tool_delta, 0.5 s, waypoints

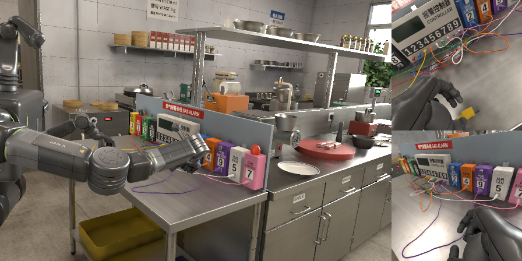R -51 393 1098, -57 74 35, 52 0 85, 14, tips 17 27 106, 17 67 108, 6 43 74, -10 40 66, -22 39 59. L -412 485 1469, 15 98 -15, -81 3 -58, 25, tips 15 -27 124, 24 -67 125, 6 -67 125, -10 -40 66, -21 -39 60. Base. Camera 526, 1 21 98, 100 -6 0

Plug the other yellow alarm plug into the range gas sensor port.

R501499500500500500499t500500500i500500500m500500500r500500499l500500500 L498501530500500500501t500500499m500500500r500500500l500500500 B500500500
